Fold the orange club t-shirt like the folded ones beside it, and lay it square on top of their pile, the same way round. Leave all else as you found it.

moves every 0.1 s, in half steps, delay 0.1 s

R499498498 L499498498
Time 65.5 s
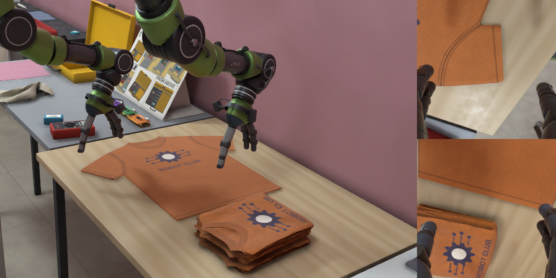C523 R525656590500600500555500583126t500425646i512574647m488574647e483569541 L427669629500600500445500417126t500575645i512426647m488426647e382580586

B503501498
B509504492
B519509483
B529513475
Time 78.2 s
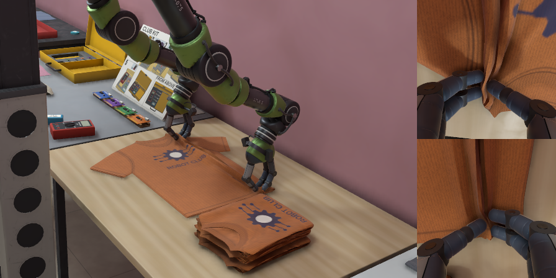C523 R543690611503600502580496560003t500491642i512511644m488512644e500590572 L481691695503600502420504440004t500509642i512488644m488489644e435591658

Rt500488504i500508503m500508503 Lt500511504i500492503m500492503
Rt500488504i500509503m500508503 Lt500511504i500492503m500492503
Rt500488503i500508502m500508502 Lt500511504i500492503m500492503
Rt500494502i500503501m500503501 Lt500506502i500496501m500497501
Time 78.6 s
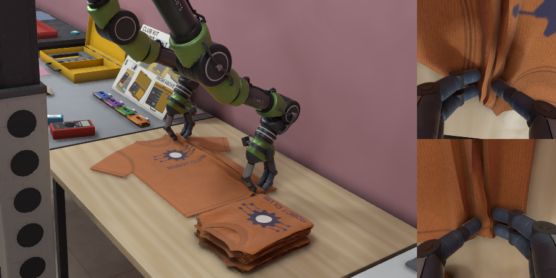C523 R543690611503600502580496560015t500485644i512517646m488517646e500590572 L481690695503600502420504440015t500515644i512483646m488483646e435590658

Rt500495502m500501501 Lt500499500i500501500m500502500
Rt500501501i500498500m500498500 Lt500494498i500506498m500506498
Rt500508498i500492498m500492498 Lt500490496i500509497m500509497
Rt500516493i500486495m500486495 Lt500488495i500511497m500511496
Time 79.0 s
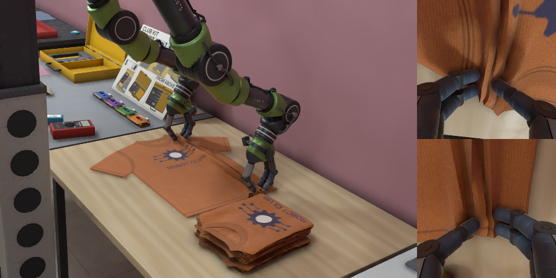C523 R543690611503600502580497560017t500483644i512518646m488518646e500590572 L481690695503600502420504440012t500514643i512484645m488484645e435590659

Rt500524487i500479491m500479491 Lt500482491i500515494m500515494
Rt500518490i500484493m500484493 Lt500485493i500513496
Rt500511495i500490496m500490496 Lt500488495i500510497m500510497
Rt500508497i500493498m500493498 Lt500491496i500508498m500508498
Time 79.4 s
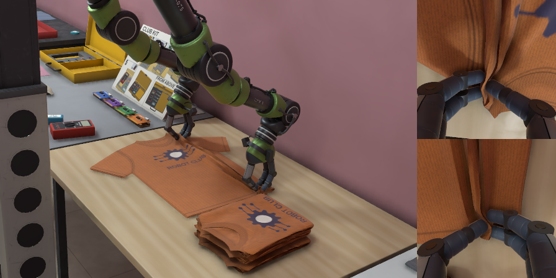C523 R544691611503600502580496560000t500493640i512509643m488509643e500590572 L482691696503600502420504440001t500508641i512489643m488490643e435591658

Rt500506499i500495499m500494499 Lt500492497i500507498m500507498
Rt500508497i500493498m500492498 Lt500490496i500509497m500509497
Rt500514493i500487495m500487495 Lt500485493i500513495m500513495
Rt500518490i500484493m500484493 Lt500481489i500516493m500516493
Rt500521488i500482492m500482492 Lt500478487i500519492m500519492
Rt500521487i500482491m500481491 Lt500478486i500520491m500519491
Ri500481491 Lm500519491
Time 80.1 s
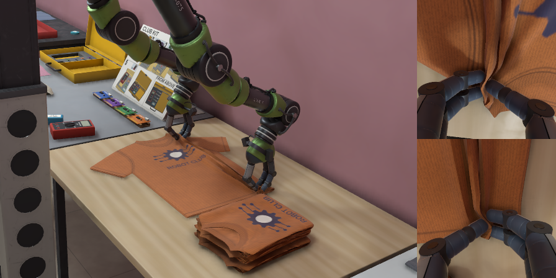C523 R544691611503600502580496560000t500494641i512508644m488509644e500590572 L481690695503600502420504440000t500507641i512490644m488490644e435591658

Rt500521487m500481491 Lt500477486m500519491
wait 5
R497498496501500498500 L496498495500500500500
R497492496502500496500 L496492495502500496500
R497480496506500494500 L496480495506500494500
R497468496508500490500 L496468498508500490500
R497456496509500487500m500481490 L496456498509500487500m500520491
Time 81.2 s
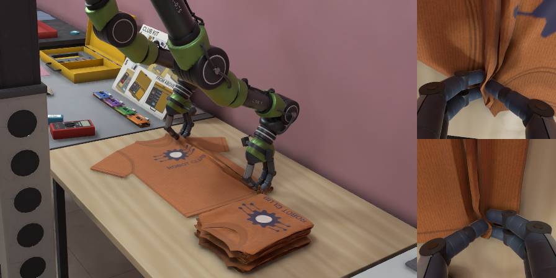C523 R543690611504600503580495560000t500494641i512508644m488508644e497592570 L481690695505600503420505440000t500507641i512490644m488491644e432593656

R497450496510500485500 L496450498510500485500
R497448496511500483500 L496448498511500483500
R499446497514500483500 L496448498514500483500m500520490
R499448497515500481500 L496448498515500481500i500520490
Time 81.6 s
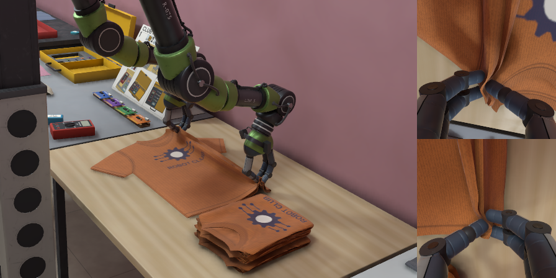C523 R544683611512599509579485559000t500494641i512508644m488508644e489598563 L481682695512599509421515441000t500507641i512490644m488491645e424598650

R499446497516500479500 L496446498515500481500
R498446499516500479500 L496446498516500479500
R498446499516500479500 L496448498516500479500
R498448499516500479500 L498448499516500479500
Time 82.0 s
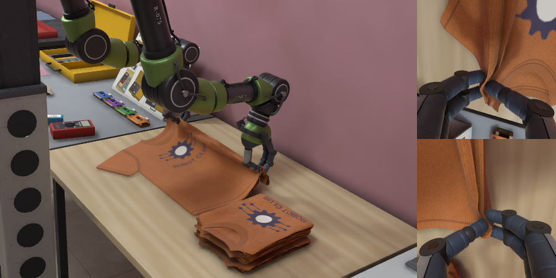C523 R544674611522596517577472557000t500494641i512508644m488508644e480602556 L481674695522596517423528443000t500507641i512490644m488491645e415602643

R498448499514500478500 L498448499516500479500
R498450499514500478500 L500448500516500479500
R500450500516500479500 L500450500517500477500
R500452500516500479500 L500452500516500479500
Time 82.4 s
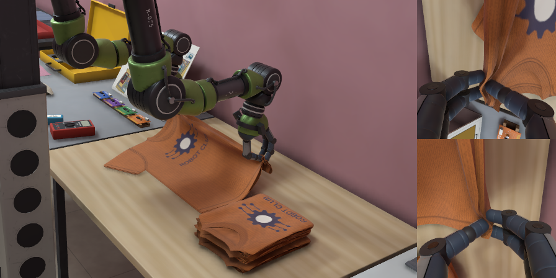C523 R544666611533591525573458554000t500494641i512508644m488508644e474604550 L481666695533591525427541446000t500507641i512490644m488491645e408604637

R501456498515500481500 L498456499513500480500
R499464497510500485500 L500464500510500485500
R499474497509500489500 L500474500509500489500
R500484500
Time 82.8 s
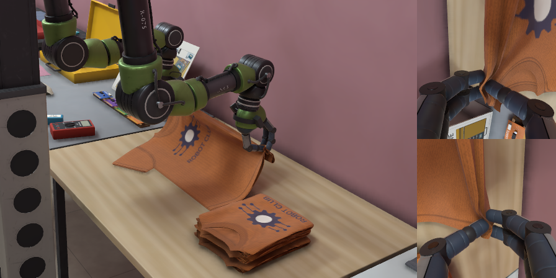C523 R544659611542585532568447551000t500494641i512508644m488508644e468605545 L482658696543585532432553449000t500507641i512490644m488491645e402605633

hold
hold
L498498499
hold
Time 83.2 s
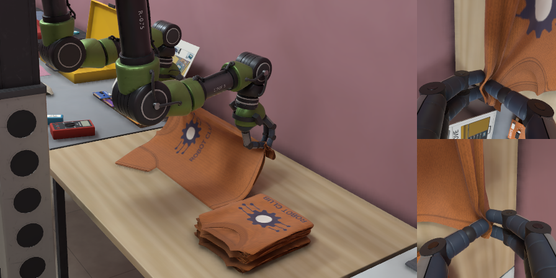C523 R545657612545583534566444549000t500495641i512508644m488508644e467605544 L482657696545583534433556451000t500507641i512490644m488491645e401605632

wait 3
R498496499501500498500 L498496499501500498500
R500490500502500496500 L500490500502500496500
R500482500503500495500 L500480500503500495500
R503472499505500491500 L502472501507500492500
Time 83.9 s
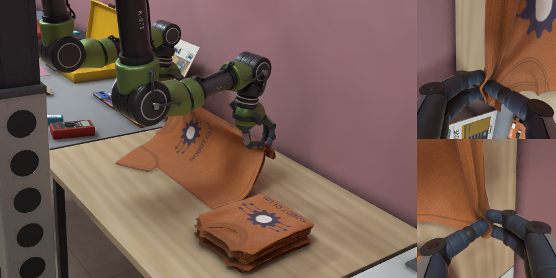C523 R545656612546582534566443549000t500495641i512508644m488508644e467605544 L482656696546582534434557451000t500507641i512490644m488491645e401605632

R503462499508500490500 L501462503509500489500
R504454500509500487500 L501456503509500487500
R504448502510500485500 L502448505510500485500
R504444502511500483500 L503442506511500483500
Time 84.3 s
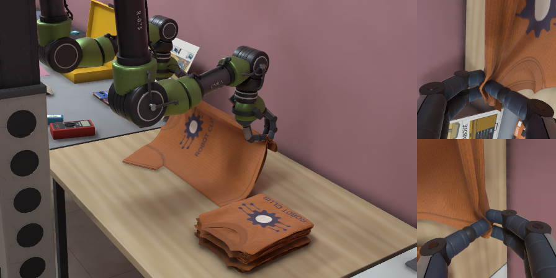C523 R545650612550578537563438547000t500495641i512508644m488508644e465605542 L483650697550578537437562453000t500506641i512490644m488491645e399605630

R505440503514500483500 L503440506514500483500
R505438503514500483500 L504440505514500483500
R506438501514500483500 L504440505514500483500
R506440501512500482500 L504438505512500482500
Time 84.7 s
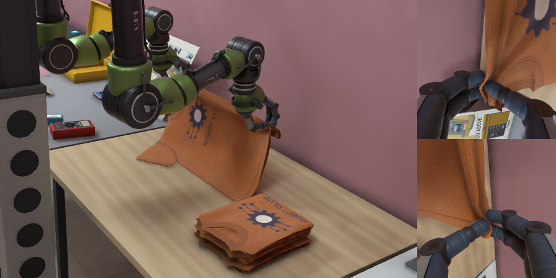C523 R547641613557570542557429542000t500495641i512508644m488508644e462605540 L484641698557570542443571458000t500506641i512490644m488491645e396605628

R507440504513500480500 L504438505512500482500
R507438504513500480500 L504438505513500480500
R505438503513500480500 L504438505515500481500
R505438503512500482500 L504438505514500483500
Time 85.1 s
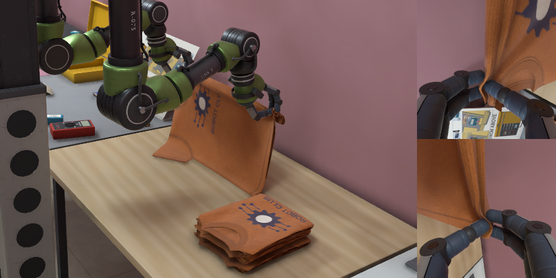C523 R548631614564561547549421537000t500495641i512508644m488508644e460605538 L485631699564561547451579463000t500506641i512490644m488491645e394605626

R505438503511500483500 L504438505513500484500
R505438503509500487500 L504438505510500485500
R505438503509500487500 L504438505509500487500
R505438503509500489500 L506438506509500487500
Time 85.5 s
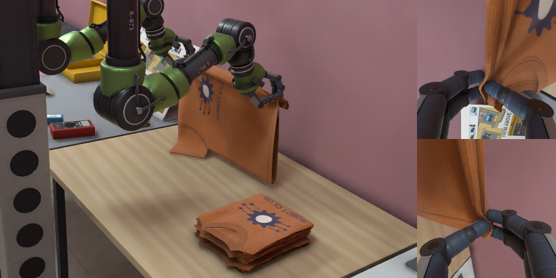C523 R549621615569552551542415532000t500495640i512508644m488508644e459605536 L486621700569552551458585469000t500506641i512490644m488491645e392605625

R504438505509500489500 L506438506509500489500
R506438506509500489500 L506436506509500489500
R507438504509500489500 L504436505509500489500i500521490
R507438504509500489500 L505438503509500489500
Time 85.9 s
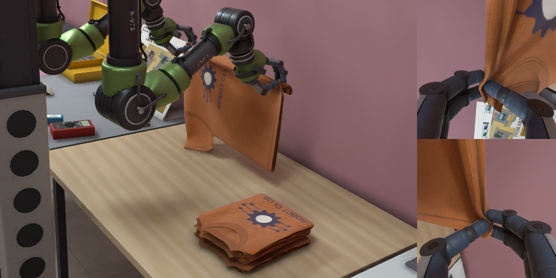C523 R550611616572546553536411528000t500495640i512508644m488508644e459605537 L487611701572545553464589473000t500506641i512490645m488491645e393605626

R505438503509500489500 L505438503509500489500
R505438503509500489500 L505440503509500489500
R505442503509500489500 L504440505509500489500
R505446503509500489500 L504444505508500490500
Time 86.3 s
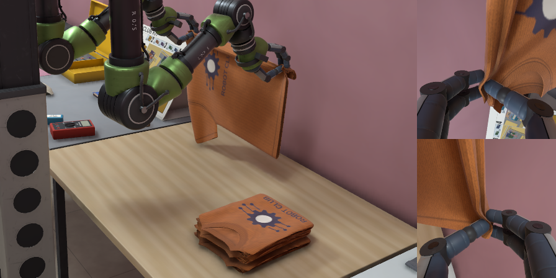C523 R552601616574539555531408524000t500495640i512508644m488508644e461605538 L488601702574539555469592477000t500506641i512490645m488491645e394605627

R504452502508500490500 L503450504508500490500
R502458501507500492500 L504460502507500492500
R502468501 L502470501
R500478500 L500478500503500495500
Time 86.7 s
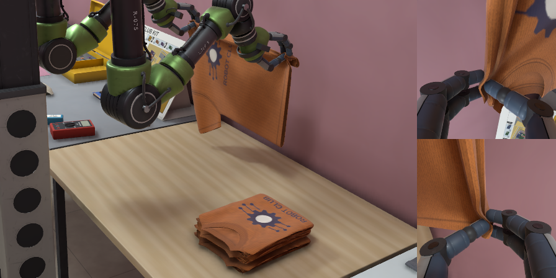C523 R552594617576533556526406520000t500495640i512508644m488508644e462605539 L489594702576533556473594480000t500506641i512490645m488491645e396605628

R500488500502500496500
hold
hold
hold
